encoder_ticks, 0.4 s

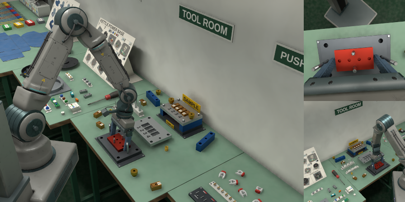R joints 27 35 -26 126 23 38 -24, 289 -264 36, -16 16 -97, 72 70 0, 106. Torso joints 512. Base. Camera -789 -606 943, 83 15 -53, 18 -98 0
2351,2447,1753,3480,2309,2476,1773,106,512,0,0,2048

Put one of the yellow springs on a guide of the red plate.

2310,2373,1709,3475,2256,2550,1819,106,512,0,0,2048
